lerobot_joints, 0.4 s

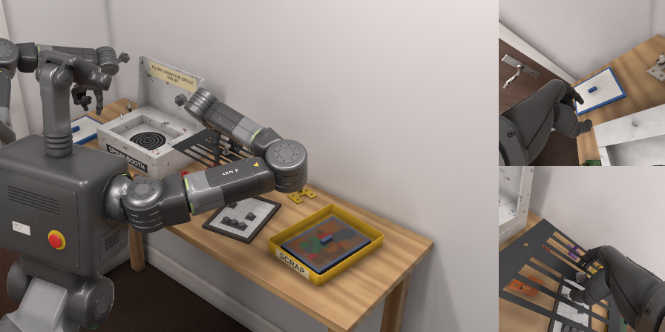R joints 113 54 -86 124 -112 95 -95, 477 -215 160, 0 0 -100, 95 -30 0, 53, tips 16 12 125, 24 80 125, 6 80 125, -10 43 56, -22 41 51. L joints 132 34 -127 86 88 -97 124, 567 316 138, 0 0 -100, -13 -99 0, 23, tips 15 -21 124, 15 -74 126, 6 -43 74, -10 -40 66, -21 -39 59. Torso joints 186. Base. Camera -887 -891 1087, 77 34 -54, 41 -91 1
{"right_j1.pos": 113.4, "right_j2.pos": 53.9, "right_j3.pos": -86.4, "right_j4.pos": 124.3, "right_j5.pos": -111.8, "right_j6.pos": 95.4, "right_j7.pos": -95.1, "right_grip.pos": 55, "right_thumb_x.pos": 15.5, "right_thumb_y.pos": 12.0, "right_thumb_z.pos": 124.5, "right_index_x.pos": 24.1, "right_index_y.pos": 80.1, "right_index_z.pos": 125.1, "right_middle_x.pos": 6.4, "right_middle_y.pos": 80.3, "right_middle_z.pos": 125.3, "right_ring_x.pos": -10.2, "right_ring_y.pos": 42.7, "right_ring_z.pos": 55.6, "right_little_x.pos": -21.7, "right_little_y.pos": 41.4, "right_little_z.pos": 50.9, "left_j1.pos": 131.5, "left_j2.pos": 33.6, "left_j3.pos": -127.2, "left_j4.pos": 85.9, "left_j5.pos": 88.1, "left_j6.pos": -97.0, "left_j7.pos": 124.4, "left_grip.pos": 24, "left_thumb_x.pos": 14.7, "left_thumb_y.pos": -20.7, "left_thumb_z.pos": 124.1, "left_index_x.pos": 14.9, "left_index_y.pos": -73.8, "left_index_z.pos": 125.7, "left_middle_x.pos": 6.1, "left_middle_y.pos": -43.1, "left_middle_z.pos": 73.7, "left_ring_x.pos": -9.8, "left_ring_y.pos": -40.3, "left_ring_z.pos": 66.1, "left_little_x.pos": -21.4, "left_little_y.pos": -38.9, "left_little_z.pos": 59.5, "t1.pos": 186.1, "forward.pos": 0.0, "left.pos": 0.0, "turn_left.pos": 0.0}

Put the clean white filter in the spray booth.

{"right_j1.pos": 113.3, "right_j2.pos": 53.9, "right_j3.pos": -86.5, "right_j4.pos": 124.3, "right_j5.pos": -111.8, "right_j6.pos": 95.4, "right_j7.pos": -95.1, "right_grip.pos": 40, "right_thumb_x.pos": 16.6, "right_thumb_y.pos": 35.1, "right_thumb_z.pos": 121.5, "right_index_x.pos": 22.6, "right_index_y.pos": 69.2, "right_index_z.pos": 123.6, "right_middle_x.pos": 6.1, "right_middle_y.pos": 68.2, "right_middle_z.pos": 122.6, "right_ring_x.pos": -10.6, "right_ring_y.pos": 42.2, "right_ring_z.pos": 56.0, "right_little_x.pos": -21.2, "right_little_y.pos": 41.4, "right_little_z.pos": 50.9, "left_j1.pos": 126.5, "left_j2.pos": 44.7, "left_j3.pos": -123.3, "left_j4.pos": 82.5, "left_j5.pos": 75.6, "left_j6.pos": -91.5, "left_j7.pos": 108.6, "left_grip.pos": 24, "left_thumb_x.pos": 14.8, "left_thumb_y.pos": -20.8, "left_thumb_z.pos": 124.1, "left_index_x.pos": 14.8, "left_index_y.pos": -73.4, "left_index_z.pos": 125.7, "left_middle_x.pos": 6.0, "left_middle_y.pos": -43.3, "left_middle_z.pos": 74.0, "left_ring_x.pos": -9.9, "left_ring_y.pos": -40.5, "left_ring_z.pos": 65.7, "left_little_x.pos": -20.7, "left_little_y.pos": -39.2, "left_little_z.pos": 59.6, "t1.pos": 187.0, "forward.pos": -0.1, "left.pos": -0.3, "turn_left.pos": 0.0}
